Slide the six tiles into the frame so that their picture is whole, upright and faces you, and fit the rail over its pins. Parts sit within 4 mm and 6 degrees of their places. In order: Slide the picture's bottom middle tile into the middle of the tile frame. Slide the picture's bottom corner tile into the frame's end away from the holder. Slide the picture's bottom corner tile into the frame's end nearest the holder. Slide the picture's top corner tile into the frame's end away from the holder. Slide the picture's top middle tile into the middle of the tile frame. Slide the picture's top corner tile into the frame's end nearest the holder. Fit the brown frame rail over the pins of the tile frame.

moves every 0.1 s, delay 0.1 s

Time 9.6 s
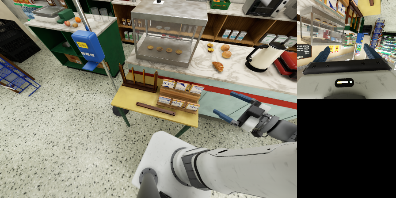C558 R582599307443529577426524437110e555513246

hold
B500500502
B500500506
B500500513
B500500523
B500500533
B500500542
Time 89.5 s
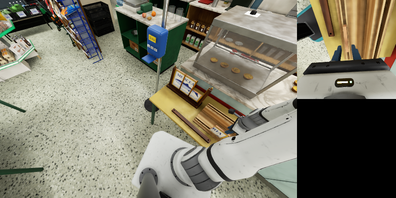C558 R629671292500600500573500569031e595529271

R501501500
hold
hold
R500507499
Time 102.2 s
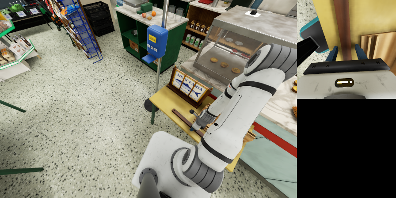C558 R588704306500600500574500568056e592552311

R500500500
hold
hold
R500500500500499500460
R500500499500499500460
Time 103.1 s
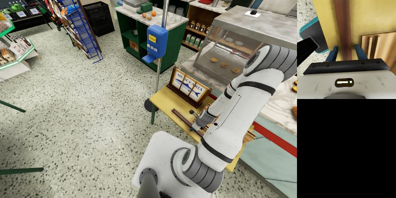C558 R588704306500600500573500568053e592552311

R500500500500500500460
R500500500500500500460
R500500500500500500464
hold
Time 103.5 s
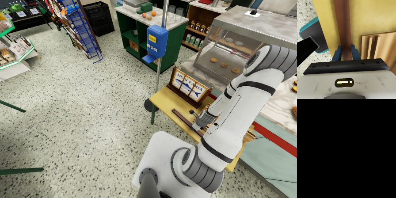C558 R588704306500600500573500568029e592552311

hold
hold
R500496500
R500490500
R500485500
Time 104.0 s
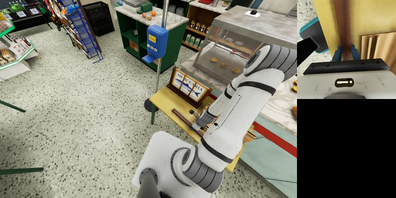C558 R588702306500600500573500568029e591550309

R500484500
R500487500
hold
hold
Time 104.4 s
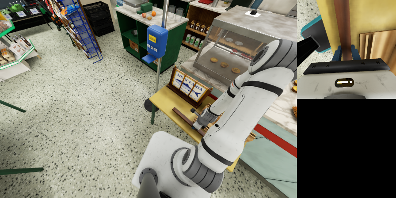C558 R588697306500600500573500568029e589546306

hold
R500499500
R500498501
R500491509
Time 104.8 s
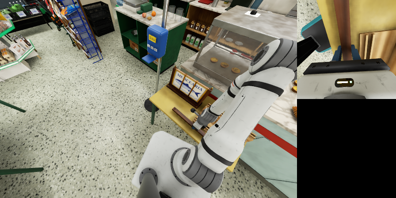C558 R588697306500600500573500568029e589545306

R501483519
R501473531
R501466538500499500500
R501461544500499500500
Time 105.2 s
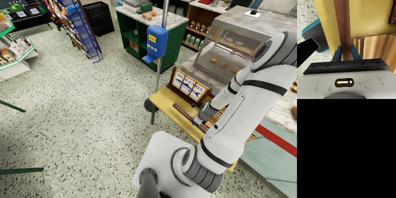C558 R589688317500600500573500568029e581538302

R500460545
R501461545
R501461545
R501461545
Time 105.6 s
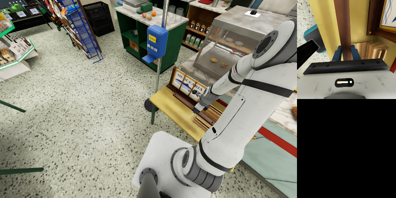C558 R589675332500600500573500569029e574532297

R501461545500499500500
R502461545
R501461545
R501461544
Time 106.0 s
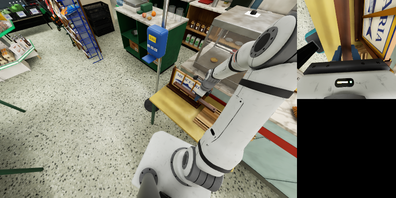C558 R589657353500600499572500569029e568529295

R501461544
R501462544501499500500
R501462545
R501464544
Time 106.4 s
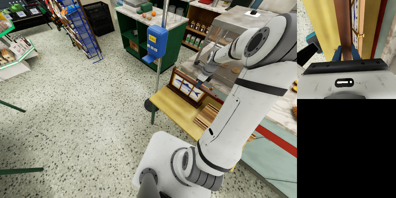C558 R589642371500600500571500570029e566531298

R502468540
R501487527
R500504514
R500512504
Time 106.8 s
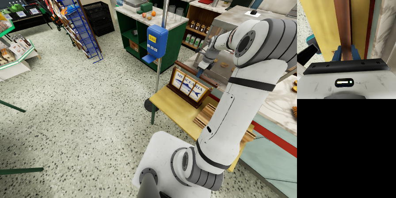C558 R589636383500600500571500570029e566534303

R500507502
hold
hold
hold
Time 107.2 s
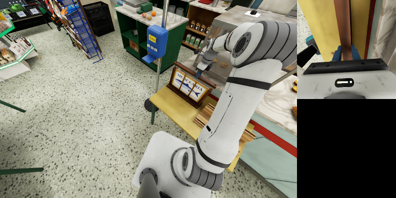C558 R589638383500600500571500570029e567535304

R500502500
R500504500
R500506500
R500506499
R500506499
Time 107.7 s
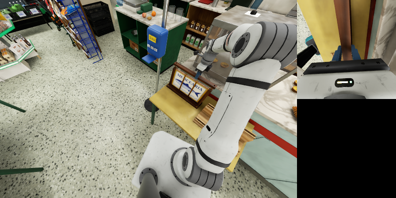C558 R589640383500600500571500570029e567536305

R500506500
R500504500
hold
hold
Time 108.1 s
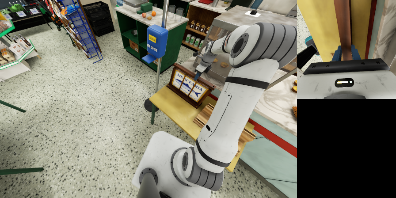C558 R589642383500600500571500570029e567536306

hold
R500504500
R500508500
R500511500
R500510500
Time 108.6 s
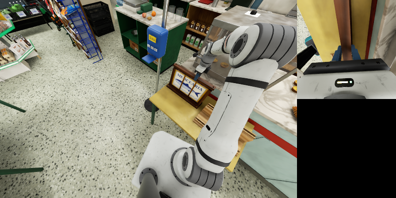C558 R589644383500600500571500570029e567537307

hold
hold
hold
hold
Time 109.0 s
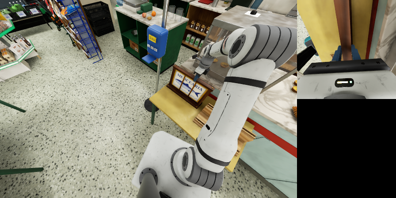C558 R589646383500600500571500570029e568538307

hold
R500501500
R500502500
hold
hold
R500502500500500500527
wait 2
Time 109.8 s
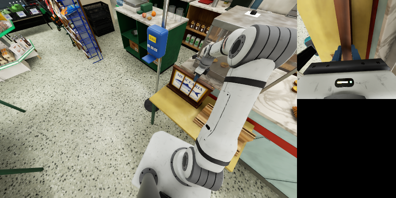C558 R589647383500600500571500570029e568538308

hold
hold
hold
hold
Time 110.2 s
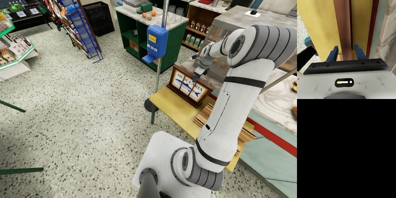C558 R589647383500600500571500570056e568538308

hold
R500493499
R500482499
R502470495503500499500
R505461490508500496500
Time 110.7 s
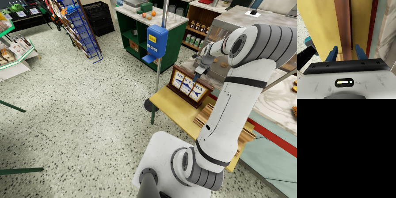C558 R589643383500600500571500570056e567536305

R508459483512500494500
R509464478515500492500
R510470476517500492500
R511472476518499492500
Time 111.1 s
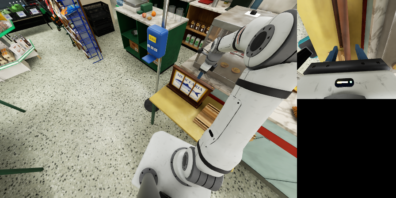C558 R593628376508598518571481568056e563523286

R512471476518499492500
R511472476517500491500
R511472476517500491500
R510473477517500492500
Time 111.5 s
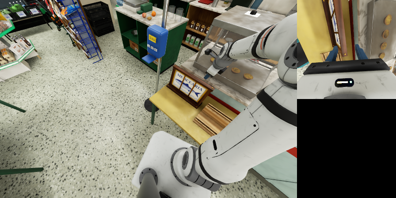C558 R597619368518590539568460562056e559517271

R509476479515500493500
R507482484511500495500
R505489491506500496500
R503495497503500498500
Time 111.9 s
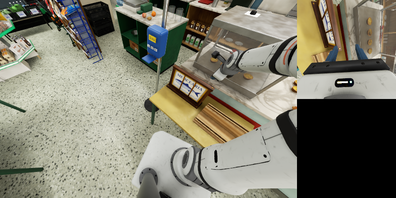C558 R601608360526578558563441551056e553514253

hold
R500500500
hold
hold
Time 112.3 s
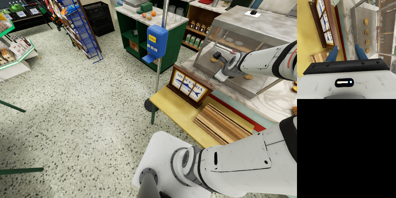C558 R601608359527576559562440550056e553514253

hold
hold
hold
hold
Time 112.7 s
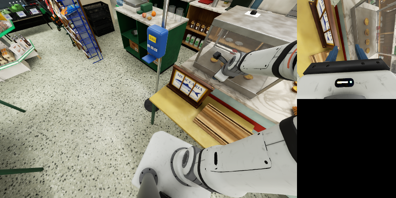C558 R601608359527576559562440550056e553514253

hold
hold
hold
hold
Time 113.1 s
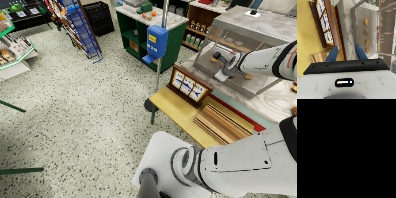C558 R601608359527576559562440550056e553514253

done
